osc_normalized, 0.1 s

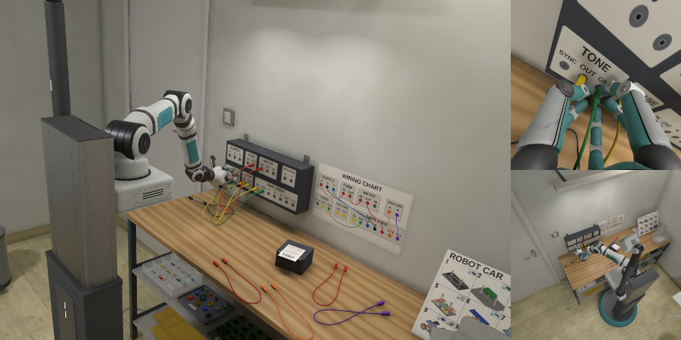R 780 284 925, 94 0 -34, -11 -95 -29, 29, tips 0 -22 147, 21 -7 147, 13 18 147, -13 18 147, -21 -7 146. Base. Camera -544 -1134 1688, 68 65 -34, 71 -70 9

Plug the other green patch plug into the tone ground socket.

[0.000, 0.000, -0.004, -0.004, -0.069, 0.005, 0.64, 0.000, 0.000, 0.000, 0.000, 0.000, 0.000, 0.000, 0.000, 0.000, 0.000, 0.000, 0.000, 0.000, 0.000, 0.000, 0.000, 0.000, 0.000]
